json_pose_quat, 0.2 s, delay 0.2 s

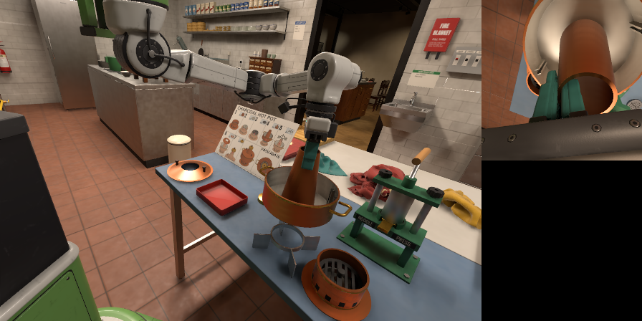R 333 -457 282, -13 1 -99, 99 -2 -13, 8. Base. Camera -207 -392 525, 88 19 -44, 24 -97 8
{"arm": {"position": [0.333, -0.457, 0.282], "rotation": [0.050, -0.711, -0.700, 0.044], "gripper": 0.008}, "base": [0.000, 0.000, 0.000]}

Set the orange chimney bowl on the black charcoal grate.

{"arm": {"position": [0.252, -0.522, 0.273], "rotation": [0.049, -0.723, -0.688, 0.044], "gripper": 0.000}}
